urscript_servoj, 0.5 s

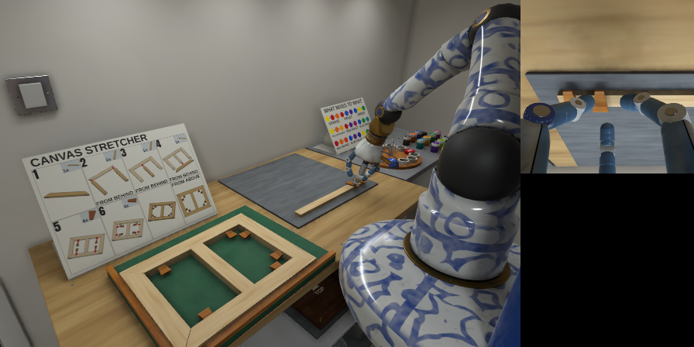R joints 77 53 41 102 -43 28 -74, 461 -343 860, 30 0 -95, 50 86 15, 35, tips 0 -25 147, 22 13 146, -22 13 147. Torso joints 572. Base. Camera -52 533 1325, 69 -59 -42, -66 -75 -2
servoj([1.3389, 0.9258, 0.7223, 1.7762, -0.7451, 0.4809, -1.2834])
rq_move(193)
set_thumb([0.000, -0.025, 0.147])
set_index([0.022, 0.013, 0.146])
set_middle([-0.022, 0.013, 0.147])
set_torso([0.572])
set_base([0.000, 0.000, 0.0000])

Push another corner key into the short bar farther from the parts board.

servoj([1.2987, 0.9415, 0.6561, 1.8191, -0.7832, 0.3950, -1.2370])
rq_move(192)
set_thumb([0.000, -0.025, 0.146])
set_index([0.022, 0.013, 0.147])
